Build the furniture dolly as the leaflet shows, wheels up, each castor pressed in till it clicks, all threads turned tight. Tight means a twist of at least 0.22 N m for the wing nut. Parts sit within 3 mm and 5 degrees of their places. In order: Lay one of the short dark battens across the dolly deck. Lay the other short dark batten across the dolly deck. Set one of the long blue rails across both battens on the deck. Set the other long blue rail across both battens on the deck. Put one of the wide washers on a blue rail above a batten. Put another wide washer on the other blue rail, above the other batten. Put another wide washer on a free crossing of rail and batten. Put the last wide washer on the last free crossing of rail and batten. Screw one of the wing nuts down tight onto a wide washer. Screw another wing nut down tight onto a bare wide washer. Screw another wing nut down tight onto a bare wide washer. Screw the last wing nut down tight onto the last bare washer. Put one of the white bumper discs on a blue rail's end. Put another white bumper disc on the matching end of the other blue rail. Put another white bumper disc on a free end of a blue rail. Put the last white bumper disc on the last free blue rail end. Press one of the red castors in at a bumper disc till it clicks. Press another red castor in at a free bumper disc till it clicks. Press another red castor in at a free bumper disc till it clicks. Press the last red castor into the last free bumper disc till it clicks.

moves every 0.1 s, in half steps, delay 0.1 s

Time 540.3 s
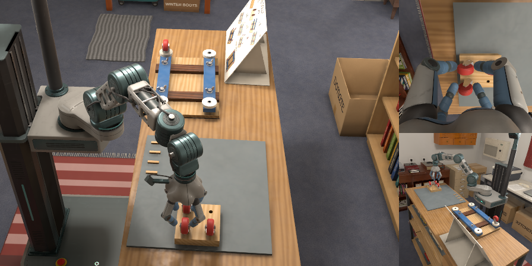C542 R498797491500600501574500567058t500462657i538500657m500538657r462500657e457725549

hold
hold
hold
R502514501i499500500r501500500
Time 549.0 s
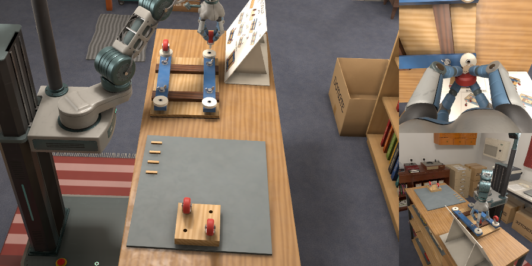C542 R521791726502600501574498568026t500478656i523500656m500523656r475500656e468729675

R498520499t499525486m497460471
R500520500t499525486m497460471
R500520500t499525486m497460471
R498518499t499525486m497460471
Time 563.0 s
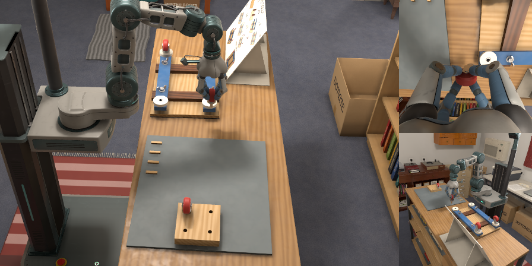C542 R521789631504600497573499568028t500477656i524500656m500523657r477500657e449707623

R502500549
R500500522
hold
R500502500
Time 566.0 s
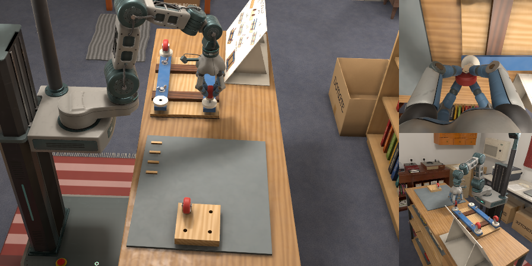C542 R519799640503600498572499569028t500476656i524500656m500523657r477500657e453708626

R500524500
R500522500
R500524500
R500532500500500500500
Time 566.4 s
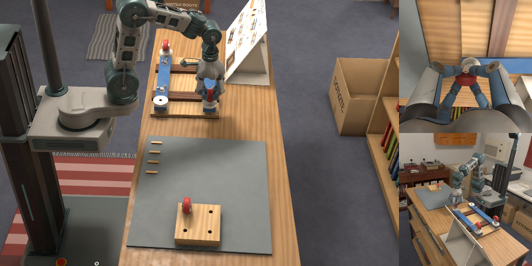C542 R520802640504600498572499569028t500477656i524500656m500523657r477500657e454708626

R500536500t500527484
hold
hold
hold
hold
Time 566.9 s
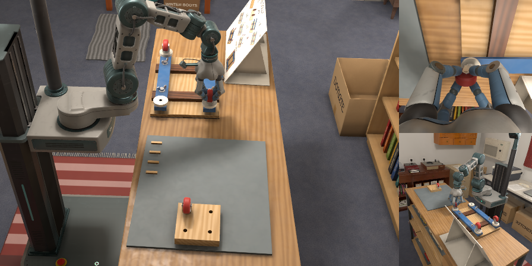C542 R520802640505600499572497569027t500477656i524500656m500523656r477500657e454708626

hold
R500524500
R500514500
R500506500
R500498500
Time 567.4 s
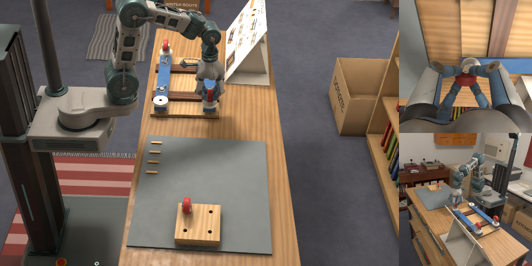C542 R519802641504600498572498570027t500477656i524500656m500523656r477500657e453708626

R501496498
hold
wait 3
R501500498t500514493i479500489m500478488r522500488
R501504498t500499500i500500499m500499500r501500500
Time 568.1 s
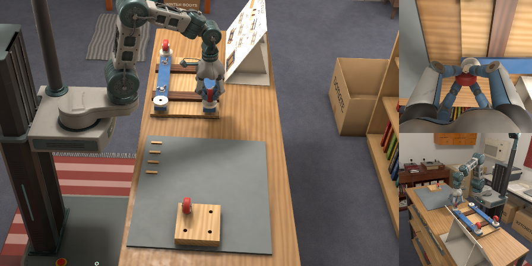C542 R519802641504600498572499570028t500476656i524500656m500523657r477500657e453708626

Rt500498500i502500500m500502500r498500500
Rt500497500i504500500m500504500r496500500
Rt500494500i506500500m500508500r492500500
Rt500492501i508500501m500509500r491500500
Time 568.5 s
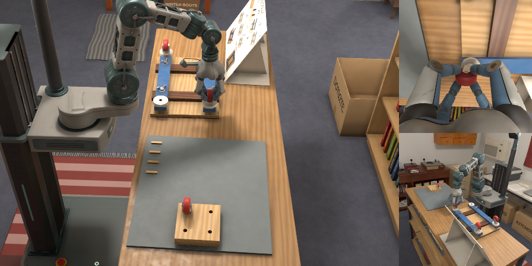C542 R520802640504600498572499569037t500472656i529500656m500528657r472500657e454708626

Rt500493501m500506500
Rt500498501i502500501r497500500
R499494502t500495500i505500500m500505500r495500500
R499480502t500496500
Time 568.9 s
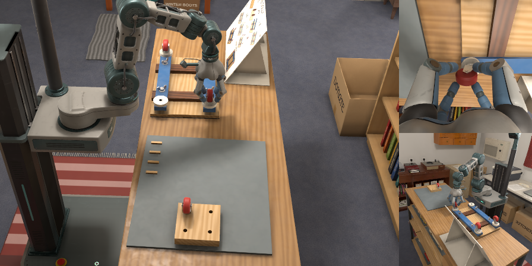C542 R520801640504600498572499569051t500465657i535500657m500534657r465500657e453708626

R499462497
R498448489
R494450461
R489466417
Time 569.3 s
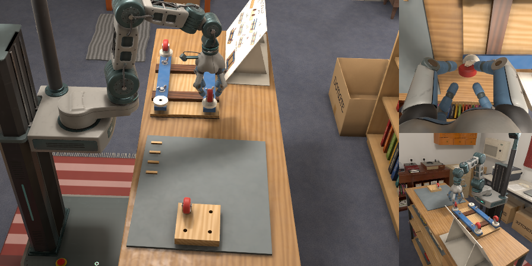C542 R519791637504600498572498569057t500462657i538500657m500538657r462500657e449707623

R484482383501502503500
R481490369
R480496368
R480500368499502502500
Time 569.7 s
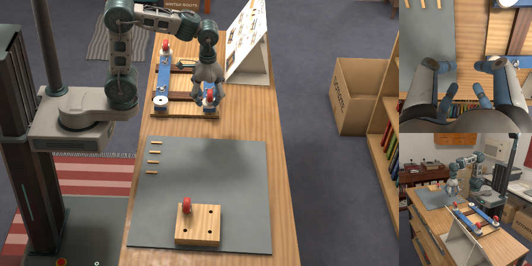C542 R515788611503600499572499569057t500462657i538500657m500538657r462500657e443706613

R480502368
R480504368501502503500
R480502368
R481502367
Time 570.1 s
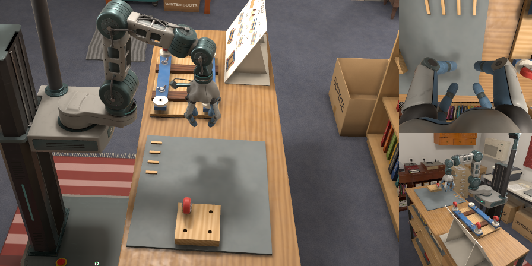C542 R511788582502600499573499568057t500462657i538500657m500538657r462500657e443706603

R481502367499502502500
R480502368
R481504369
R481506369500502500500
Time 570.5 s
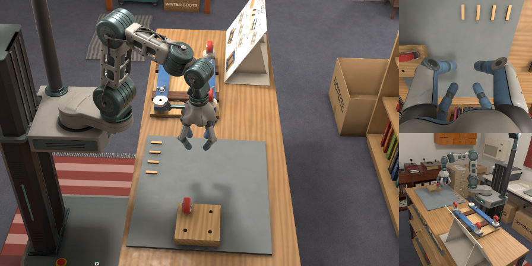C542 R507788554501600500574500568057t500462657i538500657m500538657r462500657e446707590

R481512369
R480522368
R481530374497502501500
R484534383499502502500
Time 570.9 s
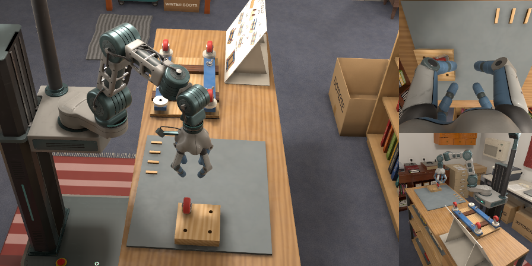C542 R503792526500600500574500567057t500462657i538500657m500538657r462500657e451711573

R486534406
R490528437
R495516466
hold
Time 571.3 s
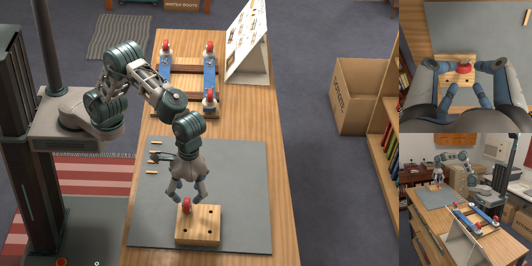C542 R500797511499600500575500566057t500462657i538500657m500538657r462500657e454716562

R501504498
hold
hold
hold
hold
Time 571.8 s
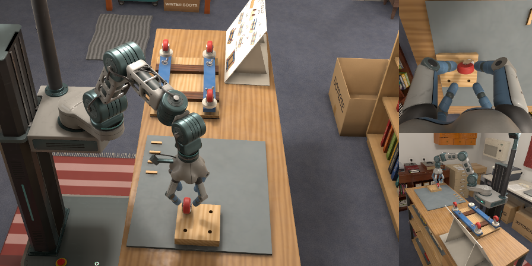C542 R501797511500600500575500566057t500462657i538500657m500538657r462500657e454716562

R499514502t500504500i496500500m500497500r504500500
R499528502t500503499i496500499m500496499r505500499
R497540501t500503500i497500500m500497500r503500500
R500546500t500502499i497500499m500497499r503500499
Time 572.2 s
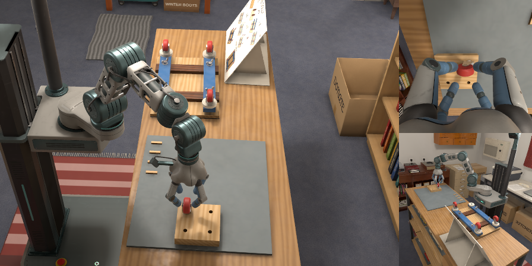C542 R500802511499600500575501566051t500465657i535500657m500535657r465500657e454716562

R500540500t500501501i499500501m500499501r500500501
R500528500t500502499i497500499m500497499r504500499
R500514500t500499501i501500501m500502501r499500501
R500506500t500499500m500501500
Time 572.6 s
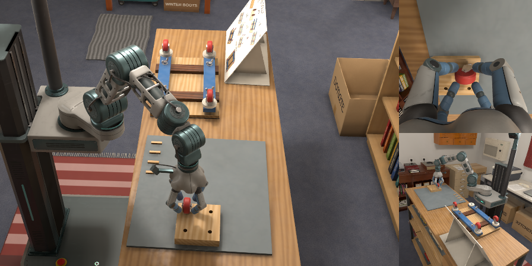C542 R500808511499600500575500566048t500466657i533500657m500533657r467500657e455717560

Ri501500501m500501501
Rr499500500
Rt500504500i495500500m500496500r505500500
Rm500495500
Rt500504500i495500500m500495500r505500500
Rt500504500i495500500m500496500r505500500
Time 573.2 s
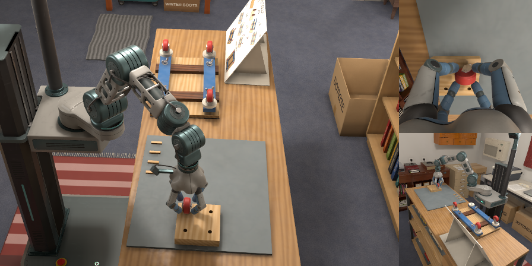C542 R500808511500600500575500566043t500469657i531500658m500531657r470500658e455717560

Rt500504500i495500500m500495500r505500500
Rt500504500i495500500m500495500r505500500
Rt500504500i494500500m500495500r505500500
Rt500504498i492500497m500493497r508500497
